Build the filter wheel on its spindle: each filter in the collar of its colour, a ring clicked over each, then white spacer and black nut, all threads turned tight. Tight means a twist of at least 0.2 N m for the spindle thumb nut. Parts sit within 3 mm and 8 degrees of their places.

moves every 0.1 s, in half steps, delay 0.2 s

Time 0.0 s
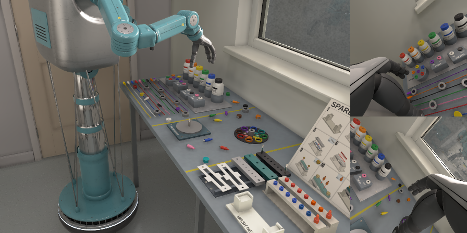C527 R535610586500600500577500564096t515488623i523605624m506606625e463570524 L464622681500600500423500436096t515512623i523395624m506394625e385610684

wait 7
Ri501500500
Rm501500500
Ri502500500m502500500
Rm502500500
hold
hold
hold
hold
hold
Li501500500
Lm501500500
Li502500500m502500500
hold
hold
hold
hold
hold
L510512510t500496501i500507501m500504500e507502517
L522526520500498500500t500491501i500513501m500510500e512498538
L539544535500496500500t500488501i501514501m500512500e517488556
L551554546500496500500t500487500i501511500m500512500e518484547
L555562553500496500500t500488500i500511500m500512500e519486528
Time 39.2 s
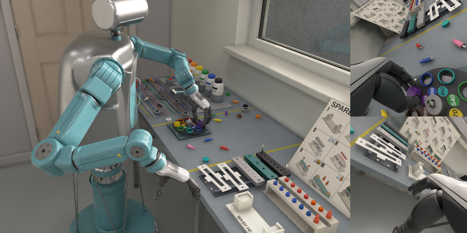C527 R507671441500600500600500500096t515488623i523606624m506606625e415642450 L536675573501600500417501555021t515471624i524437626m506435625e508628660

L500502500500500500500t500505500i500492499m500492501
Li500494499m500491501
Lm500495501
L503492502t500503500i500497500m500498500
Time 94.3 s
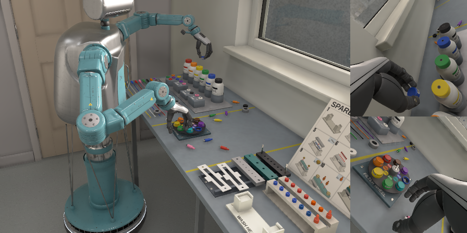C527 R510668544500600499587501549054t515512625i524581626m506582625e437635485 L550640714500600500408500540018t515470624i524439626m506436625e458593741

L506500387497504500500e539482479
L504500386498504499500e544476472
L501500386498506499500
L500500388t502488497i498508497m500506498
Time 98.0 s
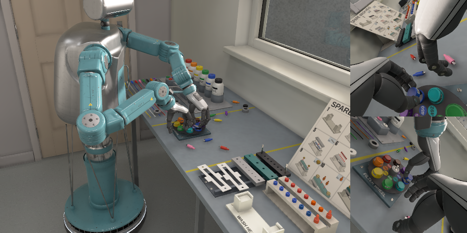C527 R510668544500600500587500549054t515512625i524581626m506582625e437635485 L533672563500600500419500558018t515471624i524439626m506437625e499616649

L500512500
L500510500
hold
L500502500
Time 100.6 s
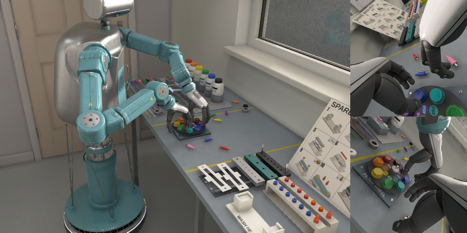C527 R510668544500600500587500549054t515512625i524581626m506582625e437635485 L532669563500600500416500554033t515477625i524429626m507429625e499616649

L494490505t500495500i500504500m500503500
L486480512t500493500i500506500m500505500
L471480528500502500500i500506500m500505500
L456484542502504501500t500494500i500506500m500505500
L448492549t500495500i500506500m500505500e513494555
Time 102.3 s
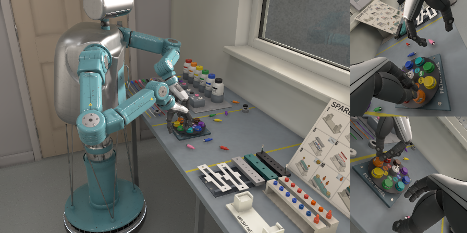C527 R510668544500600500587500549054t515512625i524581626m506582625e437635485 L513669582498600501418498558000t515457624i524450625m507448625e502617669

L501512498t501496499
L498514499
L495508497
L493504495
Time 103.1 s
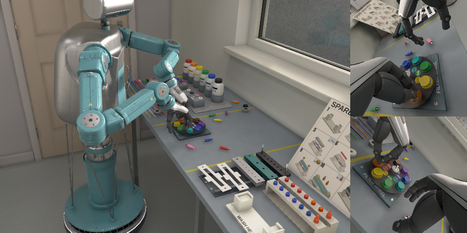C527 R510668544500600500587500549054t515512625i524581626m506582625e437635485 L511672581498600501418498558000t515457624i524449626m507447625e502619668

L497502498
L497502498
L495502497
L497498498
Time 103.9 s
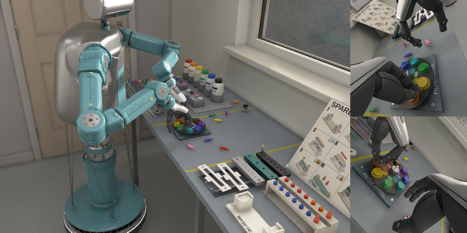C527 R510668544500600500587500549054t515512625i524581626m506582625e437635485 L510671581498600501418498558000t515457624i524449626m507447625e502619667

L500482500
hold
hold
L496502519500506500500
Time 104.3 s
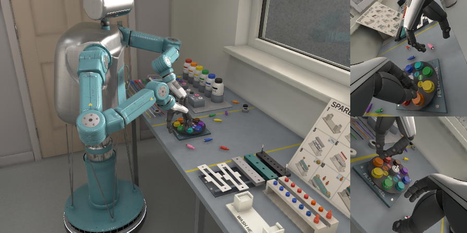C527 R510668544500600499587500549054t515512625i524581626m506582625e437635485 L510665581498600501418498558000t515457624i524449626m507447625e502615667

R500500503 L490502542500514500500t500505500i501495501m500494500
R496500519500498500500 L483504573500522500500t500520501i503481501m501483500
R491502540500494500500 L478506594500528500500t500529501i502471501m500478500e488494611
R486504568500490500500 L477508606500530500500t500525500i500476499m499477500e476488625
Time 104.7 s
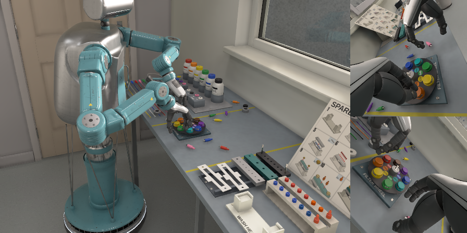C527 R510668544500600500587500549054t515512625i524581626m506582625e437636485 L509665586499600501422498563000t515459624i524446626m507444625e503615672

R483506591500488500500 L476508608500530500500i498486499e465486627
R482504602500486500500 L474506607500530500500i498495499
R482506602500486500500 L474506607500532503500m500498500
R481504601500484500500 L474506607500532503500
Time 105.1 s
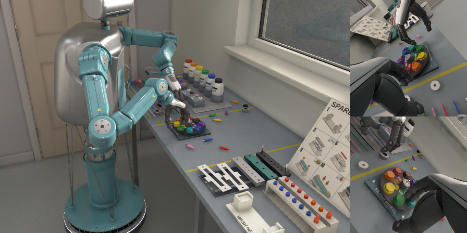C527 R508669560500600500583500555054t515512625i524581626m506582625e444643491 L504667608500600501438499578053t515487625i524419626m506419625e498614697

R479506603500484500500 L476506608500530500500
R479506603500486500500 L476508608500530500500
R481506601502486501500 L476508608502532501500e408468582
R481504601502486501500 L476508608502532501500e404470572
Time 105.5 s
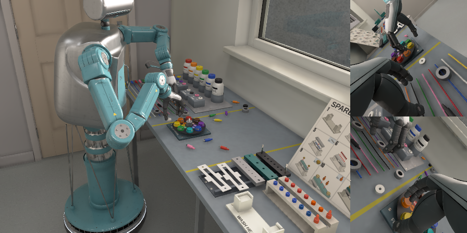C527 R504670581500600499577500564054t515512625i524581626m506582625e456654506 L499668631500600501457499590055t515488625i524418626m506418625e484610722

R481504601501486498500 L477506606502532501500e400480562
R479506603501486498500 L476506608500532500500e400488549
R482506602500486500500 L476508608500532500500e404490540
R482506602500486500500 L474508607500532500500
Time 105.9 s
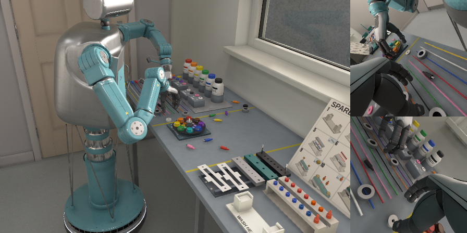C527 R500671603500600500570500571054t515512625i524581626m506582625e465660524 L495670653500600501478499598055t515488625i524418626m506418625e464605738

R481504601500486500500e538490575 L476506608502532501500
R481504601502484501500e537484570 L476506608502532501500
R481506601502484501500e525488576 L476508608502534501500
R481506601503486500500 L474508607502534501500
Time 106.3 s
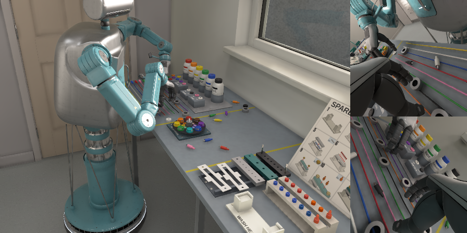C527 R497672624500600499562501578054t515512625i524581626m506582625e472661541 L490671676500600500500500600055t515488625i524418626m506418625e444603745

R481504601501486498500e517480577 L473506608502532501500
R479504603501486498500e535458568 L475508609502532501500
R482506599502486501500e544442563 L475508609502534501500
R485506580502488501500e536448550 L475508609502534501500
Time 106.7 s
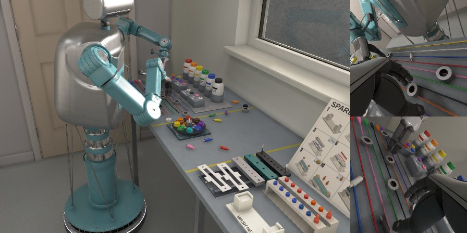C527 R493673646500600499553500585054t515512625i524581626m506582625e477658558 L485672698501600499522501598055t515488625i524418626m506418625e433603747

R490506556502492501500e524460536 L475508605503532502500
R495504528e512480518 L479508586503526502500
Re503494502 L486506561503520502500
L493504534
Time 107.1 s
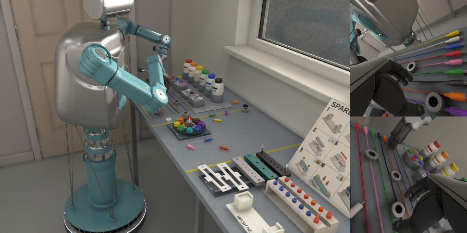C527 R491675661500600499547501588054t515512625i524581626m506582625e484647569 L480674719501600499543501590055t515488625i524418626m506418625e429603747

hold
hold
R500500500
hold
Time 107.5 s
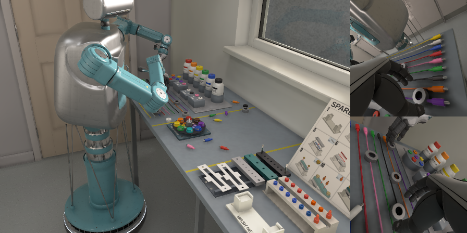C527 R491675661500600500547500588054t515512625i524581626m506582625e485646570 L479674726500600500549500587055t515488625i524418626m506418625e429603747

R500510500t500507500i500495500m500495500e502498497
R500530500e509494491
R500538500t500506500i500495500m500495500e510492490
R503528500t500505500i500494500m500495500e509492491
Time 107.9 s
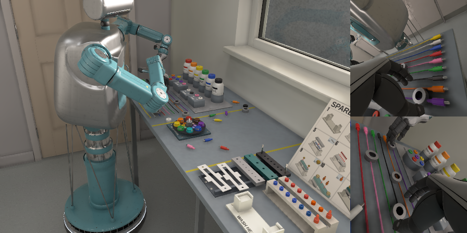C527 R490676661500600500547500588049t515515625i524579626m506579625e485646569 L479674726500600500549500587055t515488625i524418626m506418625e429603747

R503516500t500505500i500494500m500495500e509490494
Ri500494500m500495500e510488497
Rt500505500i500494500m500495500
Rt500505500i500494500m500495500
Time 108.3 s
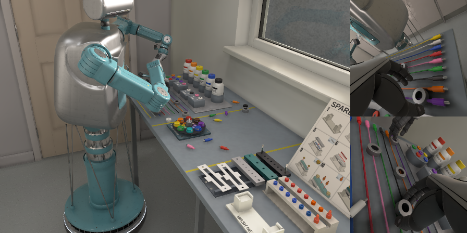C527 R491682661500600500547500588036t515522625i524572626m506573625e487644568 L479674726500600500549500587055t515488625i524418626m506418625e429603747

Rt500501500i500499500m500495500
Rt500503499i500497499m500499500
Rt500508498i499495499m500498499
Rt501513497i499494498m500497498
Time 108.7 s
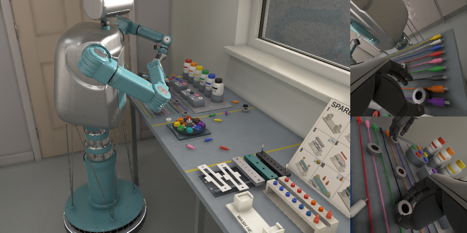C527 R491681661500600500547500588031t515523625i524569626m506568626e488643568 L479674726500600500549500587055t515488625i524418626m506418625e429603747

Rt501512498i499494499
Rt501511498
Rm500496499
hold
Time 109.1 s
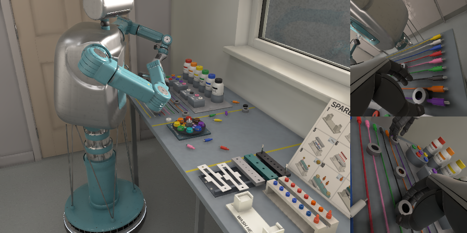C527 R491681661500600500547500588029t515525625i524568626m506569625e488643568 L479674726500600500549500587055t515488625i524418626m506418625e429603747

hold
R502486494e516478494
R508472481e530462482
R523472453e530468453
R534480424e524484424
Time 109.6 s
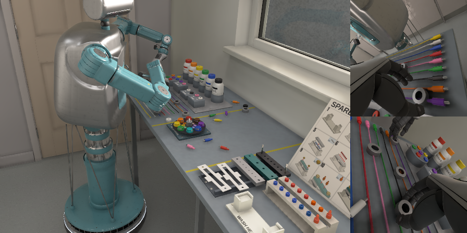C527 R491681661500600500547500588029t515525625i524568626m506569625e489642567 L479674726500600500549500587055t515488625i524418626m506418625e429603747

R541486409e518490408 L500500500
R543488408t502512497i499493498e510488405
R543490408t502513497i499492498m500495498e499494407
R543490408m500494498e491496408
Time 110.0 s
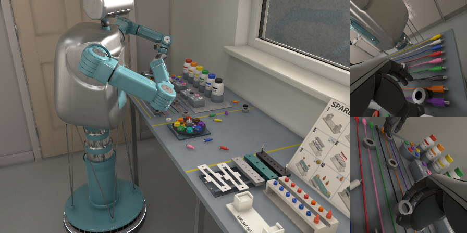C527 R497676647500600500547500588029t515525625i524568626m506569625e494637553 L479674726500600500549500587055t515488625i524418626m506418625e429603747

R543490408
R543490408
R543490408
R543490408
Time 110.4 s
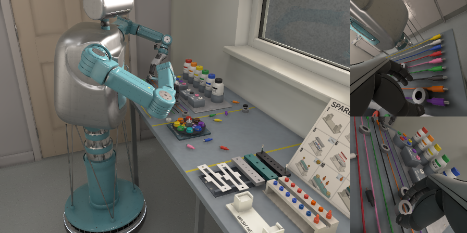C527 R505674628500600500547500588028t515525625i525568626m507569625e492636534 L479674726500600500549500587055t515488625i524418626m506418625e429603747

R543488408
R543490408
R543490408
R542490412
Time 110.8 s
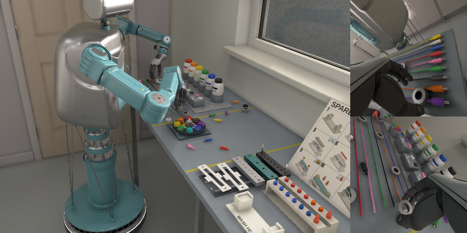C527 R514671608500600500547500588028t515525625i525568626m507569625e487631516 L479674726500600500549500587055t515488625i524418626m506418625e429603747

R533494428
R524498448e481480467
R514500473
hold
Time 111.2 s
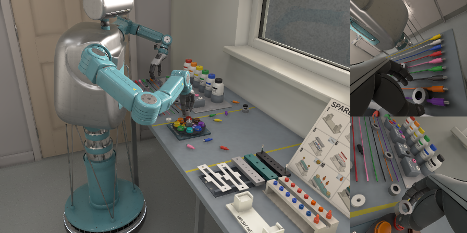C527 R522669590500600500547500588028t515525625i525568626m507569625e480626503 L479674726500600500549500587055t515488625i524418626m506418625e429603747

R500500500
hold
hold
R500512500
R502522501
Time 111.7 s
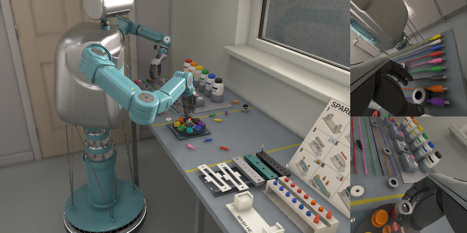C527 R523669586500600500547500588028t515525625i525568626m507569625e479624501 L479674726500600500549500587055t515488625i524418626m506418625e429603747

R503524500
R501520498
R500516500
R499512502
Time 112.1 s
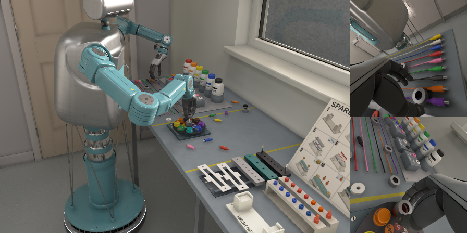C527 R524673586500600500547500588028t515525625i525568626m507569625e479626502 L479674726500600500549500587055t515488625i524418626m506418625e429603747

R497508500
hold
hold
hold
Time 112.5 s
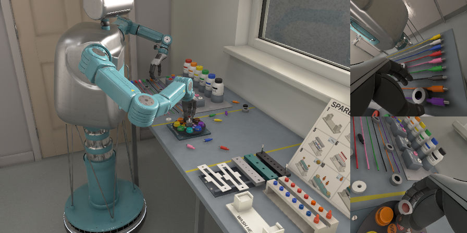C527 R523675587500600500547500588028t515525625i525568626m507569625e478627502 L479675726500600500549500587055t515488625i524418626m506418625e429603747

Rt501507499i499496499m500497499
Rt499500500i500499500m500499500
Rt500499500i500501500m500501500
Rt500498500i500502500m500502500
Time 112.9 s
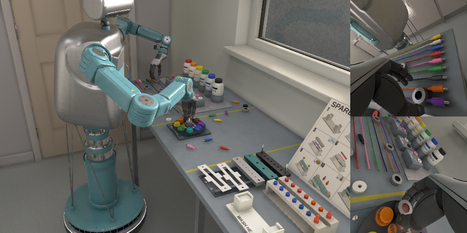C527 R523675587500600500547500588029t515525625i525569626m507569625e478627502 L479674726500600500549500587055t515488625i524418626m506418625e429603747

Rt500498500i500502500m500502500
Rt500497500i500503500m500503500
Rt500494500i499507500m500507500
Ri499506500m500505500
Ri499503500m500502500
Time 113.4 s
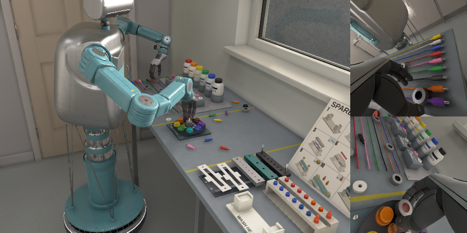C527 R523675587500600500547500588036t515521625i525572626m507573625e478627502 L479674726500600500549500587055t515488625i524418626m506418625e429603747

Rt500499500
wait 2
R502498501
hold
R500498500
hold
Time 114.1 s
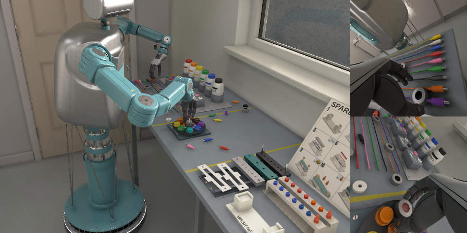C527 R523675587500600500547500588044t515517625i524577626m507576625e478627502 L479674726500600500549500587055t515488625i524418626m506418625e429603747

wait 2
R500482503t500496500i500504500m500505500
R498464510t500495500i500505500m500506500
R495460543
R489472575
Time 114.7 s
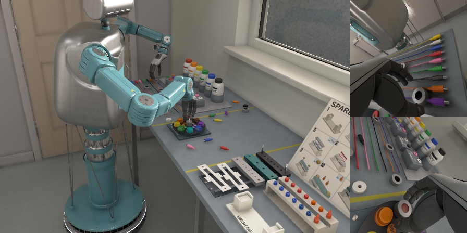C527 R523674587500600500547500588046t515516625i524577626m507577625e479626502 L479674726500600500549500587055t515488625i524418626m506418625e429603747

R485492595
R486514593
R491532565
R494540533
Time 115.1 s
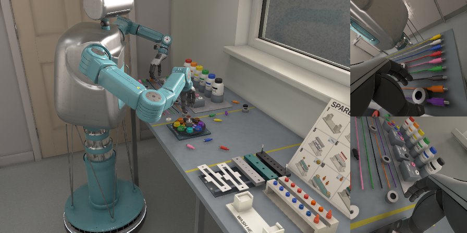C527 R522668600500600500547500588054t515512625i524581626m507582625e486627511 L479674726500600500549500587055t515488625i524418626m506418625e429603747

R498528510
hold
hold
hold
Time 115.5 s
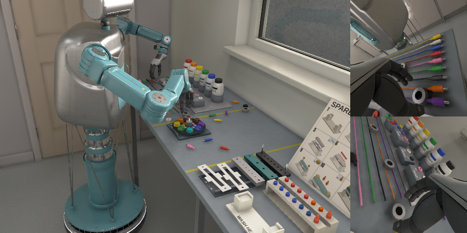C527 R520675609500600500547500588054t515512625i524582626m507582625e488632519 L479674726500600500549500587055t515488625i524418626m506418625e429603747

R500520500t500504500i500497500m500497500e498502499
R502536501t500506500i500495500m500495500
R503536500t500506500m500495500
R500522500t500505500i500494500m500495500
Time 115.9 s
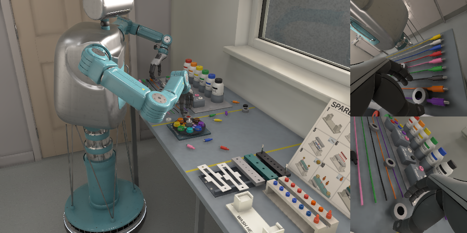C527 R520677609500600500547500588051t515514625i524580626m507581625e488632519 L479674726500600500549500587055t515488625i524418626m506418625e429603747

R500510500t500504500i500493500m500495500
Rt500504500i500493500m500495500
Rt500505500i500492500m500495500
Rt500505500i500492500m500495500
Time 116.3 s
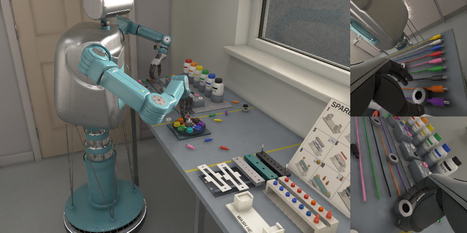C527 R521681609500600500547500588038t515520625i524572626m507574625e487634519 L479674726500600500549500587055t515488625i524418626m506418625e429603747

Rt500502500i500497499m500495500
Rt500500499m500495500
Rt501504499i500495499m500499500
Rt501510498i499493499m500499499
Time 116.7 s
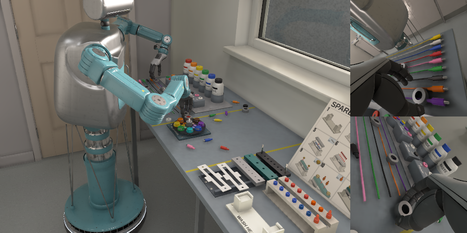C527 R521681609500600500547500588031t514522625i524567626m507568626e487634519 L479674726500600500549500587055t515488625i524418626m506418625e429603747

Rt501514497i499492498m500497498
Rt502516497i499491498m500495498
hold
hold
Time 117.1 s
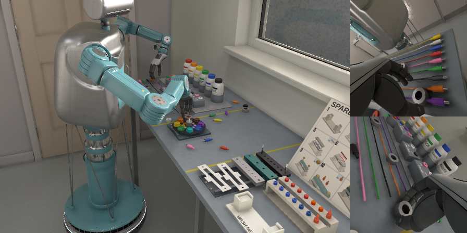C527 R521681609500600500547500588029t514523624i524566626m507568625e487634519 L479674726500600500549500587055t515488625i524418626m506418625e429603747

R500484500t502514497
R501466496
R509448480501496498500
R519442459500494500500
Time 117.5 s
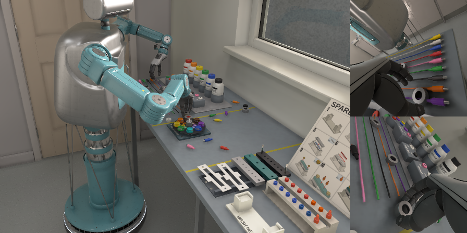C527 R521679609500600500547500588029t514523624i525566626m507568625e487633519 L479674726500600500549500587055t515488625i524418626m506418625e429603747

R531456439500492500500
R534476426500490500500
R539492420500488500500
R538498422499488502500
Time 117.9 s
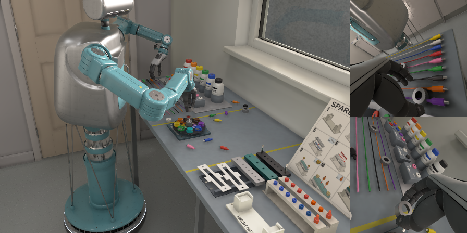C527 R525670599500600500543500590029t514523624i525566626m507568625e487627513 L479674726500600500549500587055t515488625i524418626m506418625e429603747

R531502434499490502500
R522504454500494500500
R512504476
hold
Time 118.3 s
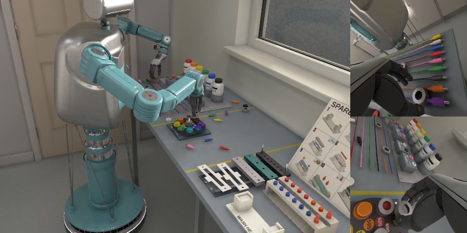C527 R532669585500600500536500593029t514523624i525566626m507568625e483624505 L479674726500600500549500587055t515488625i524418626m506418625e429603747

hold
R500500500
hold
R500502500
R500504503
R502508504t503514497
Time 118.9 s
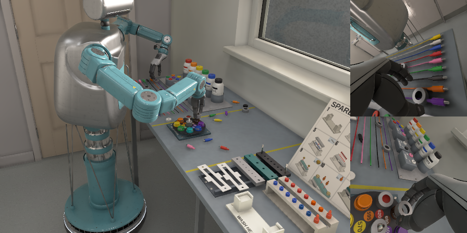C527 R533669583500600500535500594029t514523624i525566626m507568625e482624504 L479674726500600500549500587055t515488625i524418626m506418625e429603747

R500514503
R499520502
R500520500
R500518500
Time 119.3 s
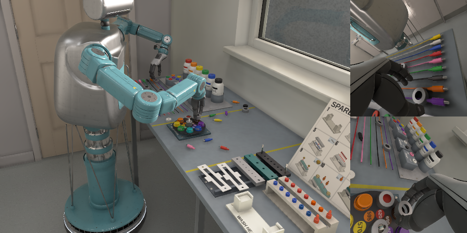C527 R533672583500600500535500594029t515523624i525566626m507568625e482625504 L479674726500600500549500587055t515488625i524418626m506418625e429603747

R501514498
R501508498
R500504497
R498502499
